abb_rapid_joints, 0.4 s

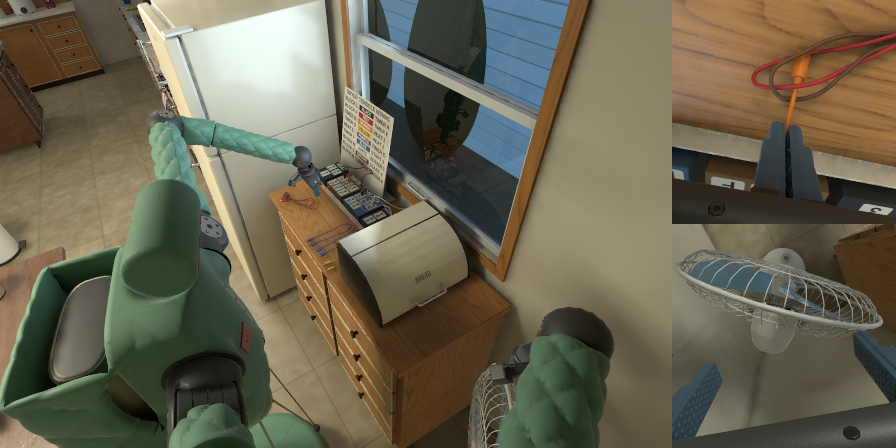R joints -19 125 26 117 122 -78 38, 622 -394 429, 0 0 -100, 0 100 0, 110. L joints 43 105 -70 110 86 -51 23, 501 765 68, 21 4 -98, -21 98 0, 2. Torso joints 733. Base. Camera 279 -584 1142, 15 72 -68, 95 -29 -9
T_ROB_R: MoveAbsJ [-18.6,125.3,26.2,117.3,121.6,-78.2,37.8], vmax, fine, tool0;
T_ROB_R: g_MoveTo 110.0;
T_ROB_L: MoveAbsJ [43.2,104.7,-69.9,110.5,86.1,-50.6,22.5], vmax, fine, tool0;
T_ROB_L: g_MoveTo 1.7;
Set_torso [732.6];
Set_base [0.0,0.0,0.0];

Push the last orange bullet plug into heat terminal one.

T_ROB_R: MoveAbsJ [-18.6,125.4,26.3,117.2,121.6,-78.1,37.8], vmax, fine, tool0;
T_ROB_L: MoveAbsJ [46.8,107.5,-66.1,112.0,90.2,-57.3,20.3], vmax, fine, tool0;
T_ROB_L: g_MoveTo 0.0;
